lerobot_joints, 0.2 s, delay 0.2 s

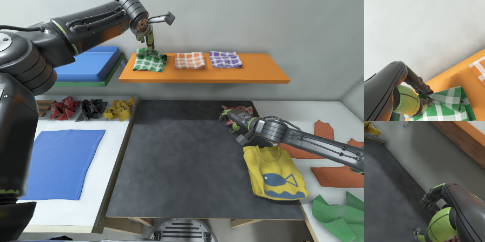R joints 61 64 -84 113 23 -28 56, 520 -197 108, 34 17 -93, 82 43 37, 39, tips 15 20 124, 23 74 125, 6 74 125, -9 41 66, -21 39 60. L joints 106 19 -100 57 65 -58 54, 736 147 354, 27 4 -96, -95 -11 -28, 0, tips 12 -35 125, 23 -49 125, 6 -52 126, -10 -43 56, -22 -42 51. Torso joints 463. Base. Camera 103 0 609, 66 1 -75, 2 -100 0
{"right_j1.pos": 61.1, "right_j2.pos": 63.6, "right_j3.pos": -84.2, "right_j4.pos": 112.8, "right_j5.pos": 22.6, "right_j6.pos": -27.9, "right_j7.pos": 56.0, "right_grip.pos": 41, "right_thumb_x.pos": 15.4, "right_thumb_y.pos": 19.6, "right_thumb_z.pos": 124.2, "right_index_x.pos": 23.4, "right_index_y.pos": 74.3, "right_index_z.pos": 124.9, "right_middle_x.pos": 6.4, "right_middle_y.pos": 73.7, "right_middle_z.pos": 124.8, "right_ring_x.pos": -9.5, "right_ring_y.pos": 40.6, "right_ring_z.pos": 66.2, "right_little_x.pos": -21.2, "right_little_y.pos": 39.4, "right_little_z.pos": 60.1, "left_j1.pos": 106.5, "left_j2.pos": 19.4, "left_j3.pos": -99.8, "left_j4.pos": 57.4, "left_j5.pos": 64.6, "left_j6.pos": -58.5, "left_j7.pos": 54.0, "left_grip.pos": 0, "left_thumb_x.pos": 12.3, "left_thumb_y.pos": -35.3, "left_thumb_z.pos": 125.3, "left_index_x.pos": 23.4, "left_index_y.pos": -48.8, "left_index_z.pos": 125.2, "left_middle_x.pos": 6.0, "left_middle_y.pos": -52.0, "left_middle_z.pos": 125.9, "left_ring_x.pos": -10.2, "left_ring_y.pos": -43.0, "left_ring_z.pos": 56.0, "left_little_x.pos": -22.0, "left_little_y.pos": -42.1, "left_little_z.pos": 50.9, "t1.pos": 462.8, "forward.pos": 0.0, "left.pos": 0.0, "turn_left.pos": 0.0}

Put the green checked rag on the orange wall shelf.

{"right_j1.pos": 61.0, "right_j2.pos": 63.6, "right_j3.pos": -84.2, "right_j4.pos": 112.8, "right_j5.pos": 22.5, "right_j6.pos": -27.8, "right_j7.pos": 56.0, "right_grip.pos": 41, "right_thumb_x.pos": 15.4, "right_thumb_y.pos": 19.3, "right_thumb_z.pos": 124.2, "right_index_x.pos": 23.3, "right_index_y.pos": 74.4, "right_index_z.pos": 124.9, "right_middle_x.pos": 6.4, "right_middle_y.pos": 73.9, "right_middle_z.pos": 124.9, "right_ring_x.pos": -9.5, "right_ring_y.pos": 40.7, "right_ring_z.pos": 65.6, "right_little_x.pos": -21.6, "right_little_y.pos": 39.4, "right_little_z.pos": 59.8, "left_j1.pos": 104.2, "left_j2.pos": 19.5, "left_j3.pos": -102.5, "left_j4.pos": 58.4, "left_j5.pos": 56.3, "left_j6.pos": -52.2, "left_j7.pos": 61.4, "left_grip.pos": 1, "left_thumb_x.pos": 16.9, "left_thumb_y.pos": -61.4, "left_thumb_z.pos": 115.6, "left_index_x.pos": 20.0, "left_index_y.pos": -37.4, "left_index_z.pos": 120.4, "left_middle_x.pos": 5.2, "left_middle_y.pos": -41.3, "left_middle_z.pos": 120.1, "left_ring_x.pos": -10.3, "left_ring_y.pos": -43.2, "left_ring_z.pos": 55.9, "left_little_x.pos": -21.6, "left_little_y.pos": -42.1, "left_little_z.pos": 50.9, "t1.pos": 463.0, "forward.pos": 0.0, "left.pos": 0.1, "turn_left.pos": 0.0}
